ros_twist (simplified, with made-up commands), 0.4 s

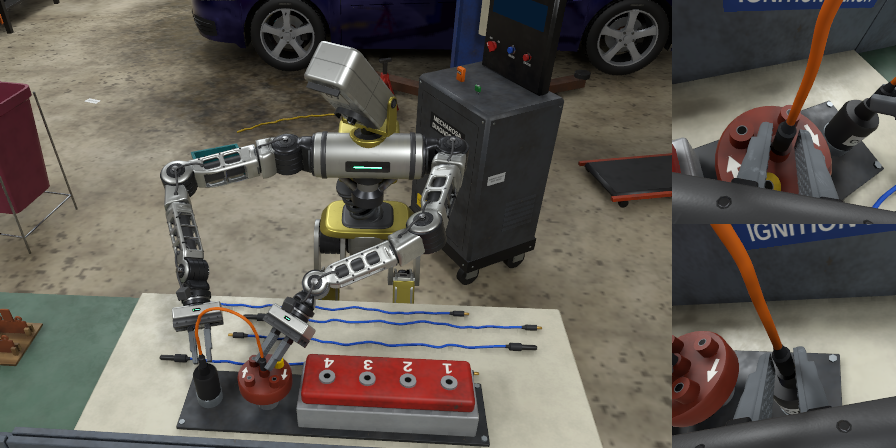R 581 -364 145, 82 22 -53, 26 -97 0, 19. L 585 -219 143, 67 -51 -54, -60 -80 2, 23. Base. Camera 1490 17 1185, -81 -6 -58, -6 100 -2

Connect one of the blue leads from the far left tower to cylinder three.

right_twist: {linear: {x: -0.018, y: -0.005, z: 0.007}, angular: {x: 0.00, y: 0.00, z: 0.00}}
right_gripper: {position: 0.027}
left_twist: {linear: {x: -0.024, y: 0.018, z: 0.016}, angular: {x: 0.00, y: 0.00, z: 0.00}}
left_gripper: {position: 0.027}
cmd_vel: {linear: {x: 0.000, y: 0.000}, angular: {z: 0.000}}
